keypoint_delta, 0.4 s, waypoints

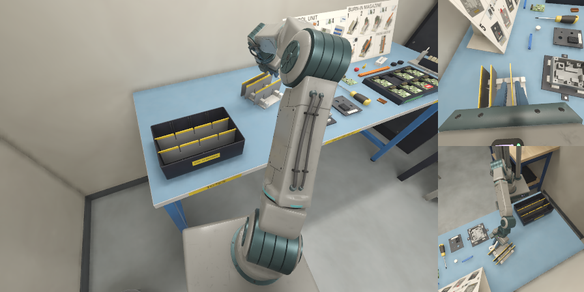R 248 427 759, 48 79 38, 63 -1 -77, 16. Camera 563, 0 78 62, 100 0 0

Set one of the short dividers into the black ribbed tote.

R500565499498501500499501500
